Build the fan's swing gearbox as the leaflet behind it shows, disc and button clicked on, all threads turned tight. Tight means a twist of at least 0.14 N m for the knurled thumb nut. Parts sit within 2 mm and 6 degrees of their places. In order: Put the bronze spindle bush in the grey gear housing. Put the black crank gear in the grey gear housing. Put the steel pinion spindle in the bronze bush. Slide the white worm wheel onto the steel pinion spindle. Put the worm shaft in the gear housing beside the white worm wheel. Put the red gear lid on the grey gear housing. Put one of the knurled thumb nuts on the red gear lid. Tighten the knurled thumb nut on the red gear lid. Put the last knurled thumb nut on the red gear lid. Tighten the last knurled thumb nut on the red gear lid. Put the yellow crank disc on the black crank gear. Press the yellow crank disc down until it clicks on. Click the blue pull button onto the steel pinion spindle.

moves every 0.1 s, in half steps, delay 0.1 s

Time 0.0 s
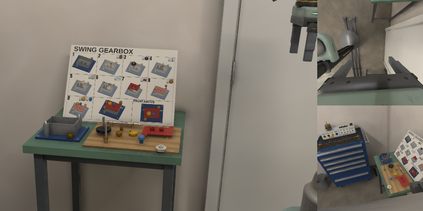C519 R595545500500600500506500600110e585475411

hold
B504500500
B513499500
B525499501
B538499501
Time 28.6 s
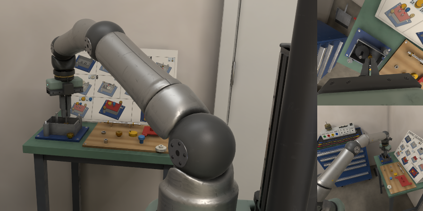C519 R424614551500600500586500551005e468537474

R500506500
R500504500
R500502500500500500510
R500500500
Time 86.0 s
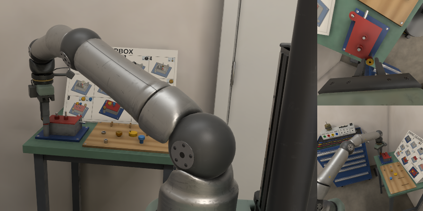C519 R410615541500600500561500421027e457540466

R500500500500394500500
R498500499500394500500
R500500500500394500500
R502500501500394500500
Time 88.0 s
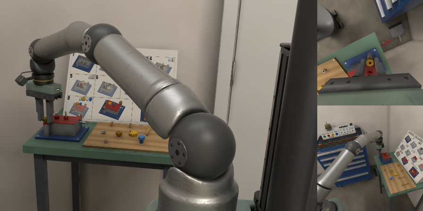C519 R410615541500600500410500544027e467538474

hold
R500500500500508500492
R500500500500546500500
R500500500500584500500
R500500500500602500500
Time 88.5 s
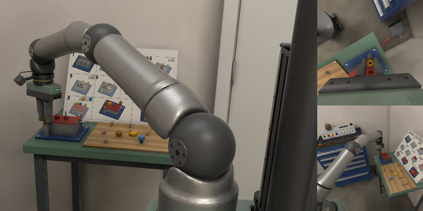C519 R410615541500600500423500564021e466538473

R500502500500606500500
R500502500500608500500
R500502500498606499500
R500502500498606499500
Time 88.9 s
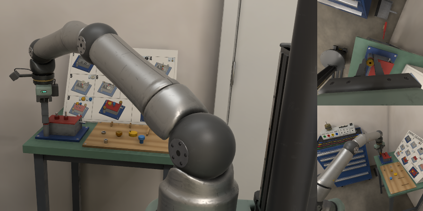C519 R410615542500600500503500600021e464538471

R501502498501606498500
R501502498500606500500
R501502498498606499500
R501502498498606499500
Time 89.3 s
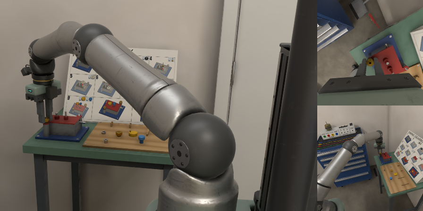C519 R410615542500600500567500574021e461539469

R499502497500606500500
R499502497500606500500
R499502497498606499500
R499502497498606499500
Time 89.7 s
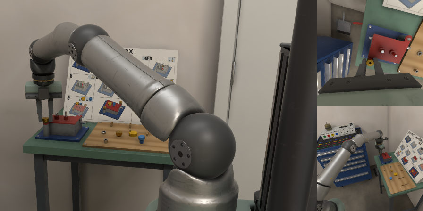C519 R410615542500600500600500493021e459539468

R499502497500606500500
R498502499500606500500
R498502499500606500500
R498502499500606500500
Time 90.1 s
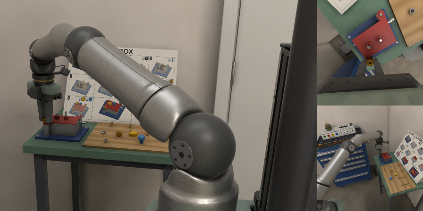C519 R410615542500600500564500423021e457540466

R498502499500606500500
R498502499500606500500
R498502499500606500500
R498502499500606500500
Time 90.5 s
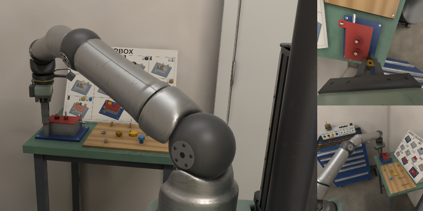C519 R410615542500600500488500401021e455541465

R498502499502592501506
R497502501502516501500
R499498502500436500500
R502498501500400500500
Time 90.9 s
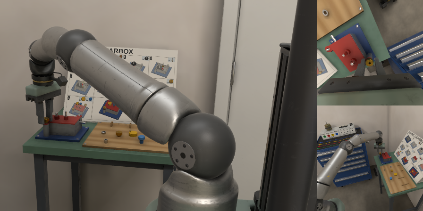C519 R410615541500600500474500403027e455541464

R500500500500394500500
R500500500500394500500
R500500500500394500500
R500500500500394500500e505500503
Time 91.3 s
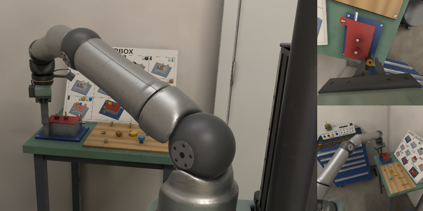C519 R410615541500600500552500415027e457540466

R500500500500394500500
R500500500500394500500
R500498500500394500500
R500500500500394500500
